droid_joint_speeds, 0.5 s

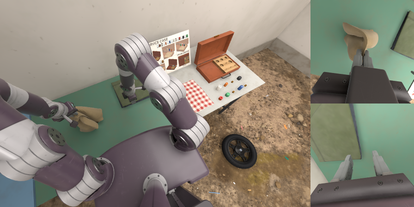R joints -23 50 1 114 -33 7 -39, 448 -43 166, 18 1 -98, -98 -7 -18, 50. L joints 16 31 -11 141 -69 -4 69, 416 279 279, 35 3 -94, 26 -96 6, 7. Torso joints 818. Base. Camera 2 -24 895, 42 -19 -89, -40 -92 0

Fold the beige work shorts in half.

[0.00, 0.00, 0.00, 0.00, 0.00, 0.00, 0.00, 0.46, 0.00, -0.01, -0.01, 0.00, -0.33, 0.00, 0.43, 0.94, 0.000, 0.000, 0.000, 0.000]
